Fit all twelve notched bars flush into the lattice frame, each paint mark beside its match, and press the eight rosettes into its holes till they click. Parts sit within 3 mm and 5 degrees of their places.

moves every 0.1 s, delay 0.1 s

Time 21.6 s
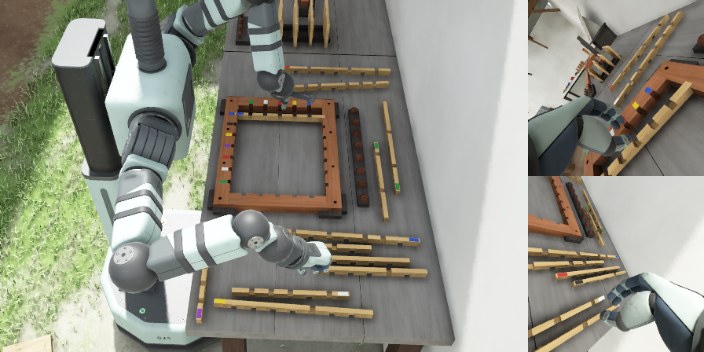C549 R521751402499600502592500540017t513524605i520554605m505554606r491534556e435707379 L511768558499600510495510401017t512475604i520446605m506446605r492466555e489662543

B440501500
B437501500
B437500500
B441500500
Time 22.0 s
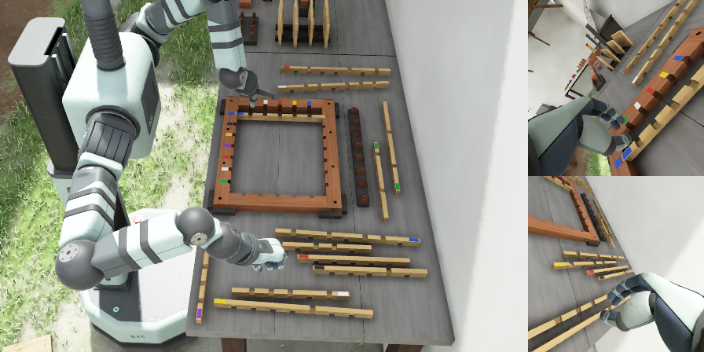C549 R496750404500600502592499540017t513524605i520554605m505554606r491534556e411707380 L486767559500600510495510401017t512475604i520446605m506446605r492466555e465662545

B448500500
B459500500
B472500500
B486500500
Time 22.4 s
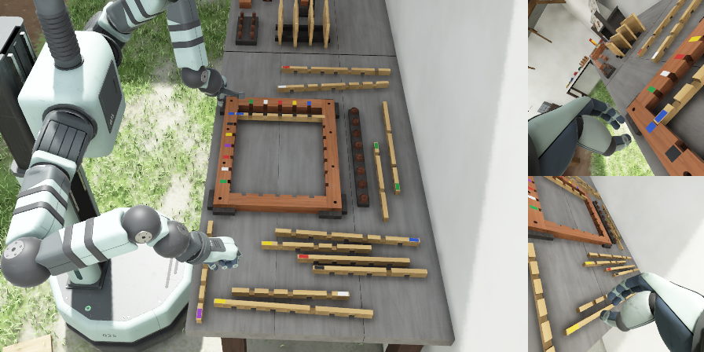C549 R473750405500600502592499540017t513524605i520554605m505554606r491534556e389707381 L463767560500600510495510401017t512475604i520446605m506446605r492466555e443663545

hold
hold
hold
hold
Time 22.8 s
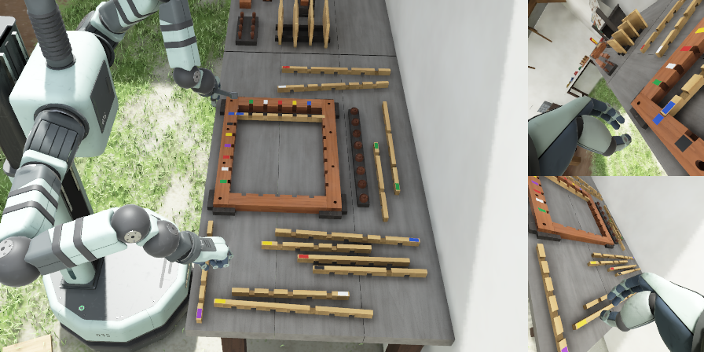C549 R471750405500600502592500540017t513524605i520554605m505554606r491534556e386706381 L461767560499600510495510401017t512475604i520446605m506446605r492466555e440663545

hold
hold
hold
hold
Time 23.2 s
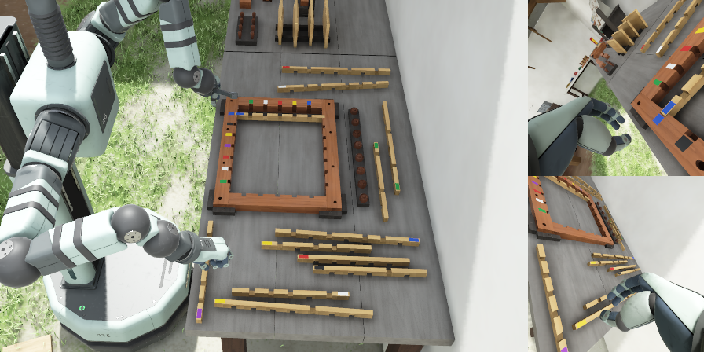C549 R470750405500600502592499540017t513524605i520554605m505554606r491534556e385707381 L460767560499600510495510401017t512475604i520446605m506446605r492466555e440662546

R499500502500495500500 L503498505500506500500
R498502503500488500500 L507496510499512500500
R497504504500481500500 L512493516499519500500
R497505506500476500500 L517491521499525500500
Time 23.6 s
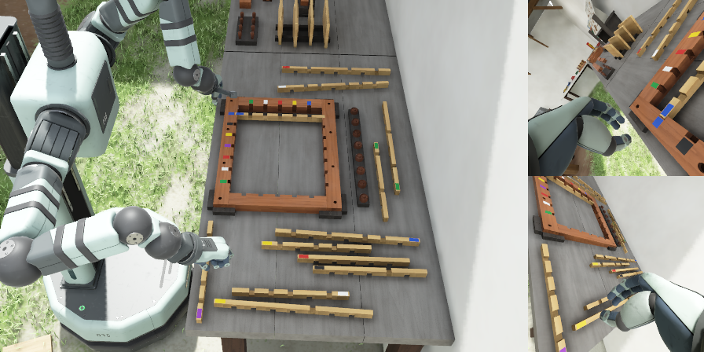C549 R470750405500600502588499547017t513524605i520554605m505554606r491534556e386706381 L462766562500600509487509401017t512475604i520446605m506446605r492466555e439661547

R497506507500470500500 L522490526499532500500
R496507507500465500500 L524488529498536501500
R496508508500463500500 L524488531498538501500
R496508508501463500500 L523488531499539501500
